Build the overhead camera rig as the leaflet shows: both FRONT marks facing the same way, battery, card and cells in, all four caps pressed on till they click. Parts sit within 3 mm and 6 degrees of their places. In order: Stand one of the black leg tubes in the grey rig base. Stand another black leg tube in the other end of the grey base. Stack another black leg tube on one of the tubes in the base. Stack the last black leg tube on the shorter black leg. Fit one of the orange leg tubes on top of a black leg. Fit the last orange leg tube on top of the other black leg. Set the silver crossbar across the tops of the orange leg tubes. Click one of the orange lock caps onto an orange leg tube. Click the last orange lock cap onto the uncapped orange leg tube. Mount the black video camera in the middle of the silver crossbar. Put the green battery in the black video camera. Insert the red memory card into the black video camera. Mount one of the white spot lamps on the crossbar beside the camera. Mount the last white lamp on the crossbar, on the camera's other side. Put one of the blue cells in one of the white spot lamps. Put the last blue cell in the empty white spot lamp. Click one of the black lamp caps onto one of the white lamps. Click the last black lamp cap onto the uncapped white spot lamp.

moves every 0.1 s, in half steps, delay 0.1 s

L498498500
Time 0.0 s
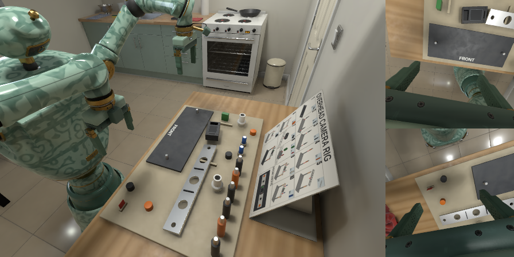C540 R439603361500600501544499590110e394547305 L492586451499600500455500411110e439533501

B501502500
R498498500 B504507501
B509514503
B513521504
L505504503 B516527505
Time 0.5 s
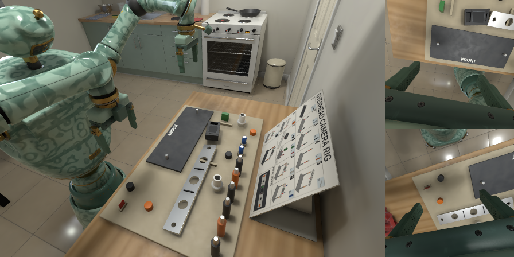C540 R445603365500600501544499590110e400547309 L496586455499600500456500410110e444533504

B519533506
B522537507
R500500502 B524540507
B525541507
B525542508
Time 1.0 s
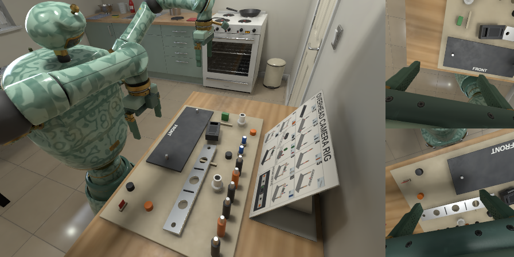C540 R463603378500600501542499591110e417547320 L513587469499600500458500409110e457533516

L498498500 B525541508
B524540507
B522537506
B519532506
B516526505
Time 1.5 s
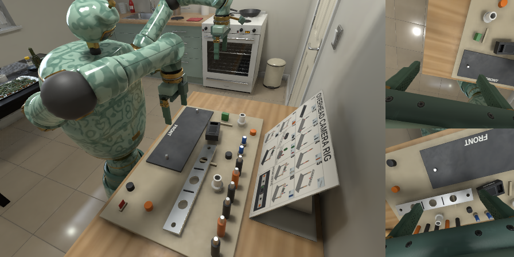C540 R486603396500600500539500592110e444547337 L533587488499600500460500408110e478533535

B512520504
B508513502
B503506501
hold
hold
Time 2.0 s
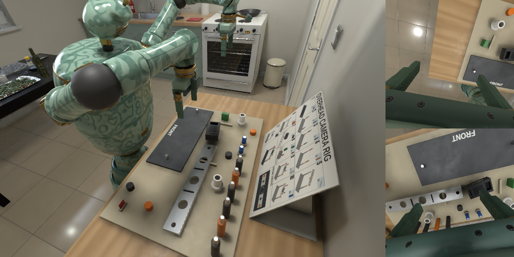C540 R492603401500600500539500592110e451547342 L539587493499600500461500408110e483533539

hold
hold
hold
hold
hold
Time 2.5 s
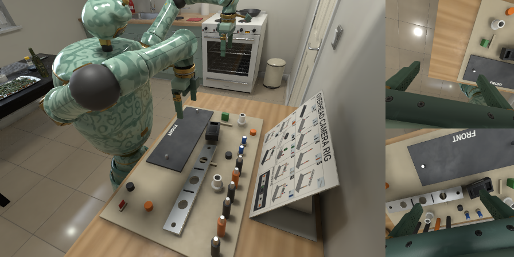C540 R492603400500600501539499592110e450547342 L538586493499600500461500408110e483533539

R498492500 L498492500
R498478500e492478503 L498478500e501488504
R496462501e489460508 L496462501e499472504
R494450503500500498500e486450511 L494450503500500498500e494456501
R496448503e486450511 L496446503e493452495
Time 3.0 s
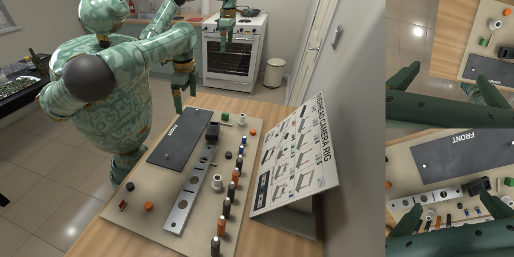C540 R491597400500600500539499592110e449543343 L538581493499600500461500408110e482530540

R500448500e488450510 L500448500e495454495
R502456498e489454508 L500456498e497456496
R500458500e491456508 L500456500e497456496
R498456500e491456508 L500456500e497456496
R500456500e491456508 L500456500e497458496
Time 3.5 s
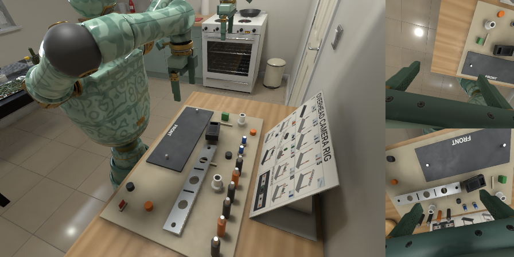C540 R491584401501600500539499592110e446530345 L538568493500600500461500408110e481518539

R500460500e493458507 L500462500e500460498
R502460500e493458507 L500462500e500460498
R500466500e495460507 L500466500e502462498
R500478498e497470505 L500476500e504472499
R500492498500500502500
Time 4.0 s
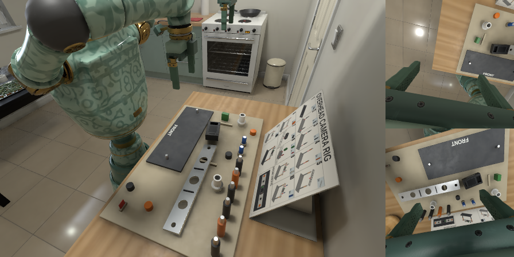C540 R491574400501600500539499592110e443517347 L538558493500600500461500408110e481506538

L502500498
R500500500500500500500
L500496500500500500500
L496496501
E496501
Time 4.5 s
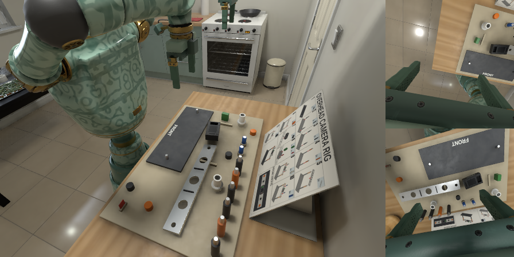C540 R492574400500600501539499592110e444517347 L538558493499600500461500408110e481505538

E480505
E459511
E446514
E454512
hold
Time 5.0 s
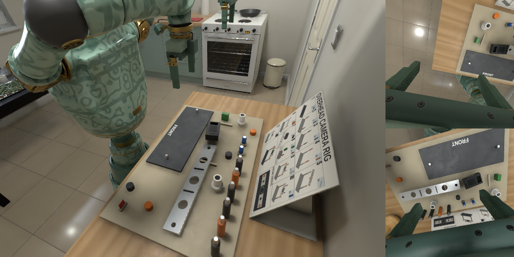C540 R492574400500600501539499592110e444517347 L538558493500600500461500408110e481505538

hold
hold
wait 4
L499498503
L500496511
L500494522
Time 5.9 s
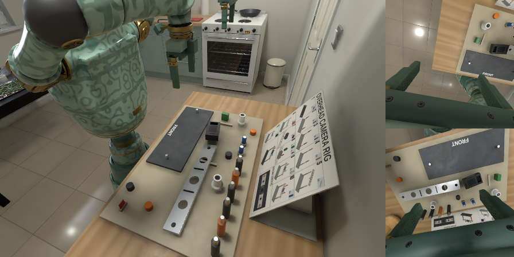C540 R492574400500600501539499592110e443517347 L538558493500600500461500408110e481505538

L500492537499498498500
L498490551500498496500e477500527
L496488562500498496500e470500532
L494490572498498496500e467506536
L491494580e466516543
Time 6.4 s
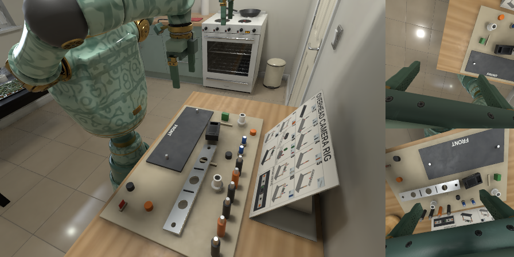C540 R492574400500600501539499592110e443517347 L538555506502600500462500408110e475507546

L487498588499500498500e463522546
L484506591497502497500e460526549
L478516592496504500500e459536552
L474524587494506501500e463542551
L475536580493510503500e466552549
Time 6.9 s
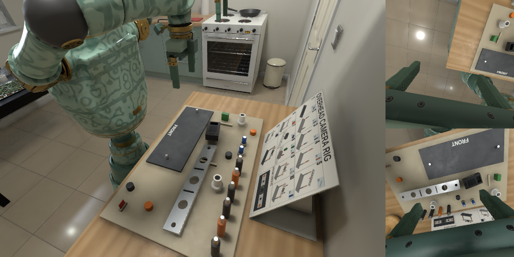C540 R492574400500600501539499592110e443517347 L534557529504600495461497408110e465516559

L475548569491514504500e473560544
L478558555491518504500
L480564539491524504500
R500498500 L485566521491530504500e498574527
L492568501489534505500e512580519
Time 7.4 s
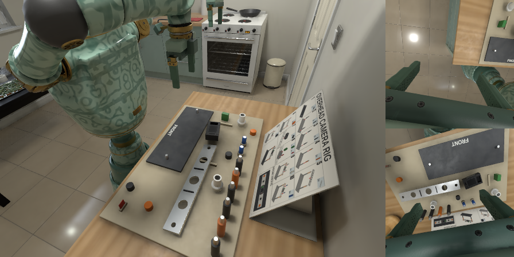C540 R492574400500600501539499592110e443517347 L529570543500599486448488415110e460529568

L500568485491538504500e521574508
L505562472492538501500e529566501
L511552459494536501500e533558495
L515542448497536499500e539544485
L518534445499536498500
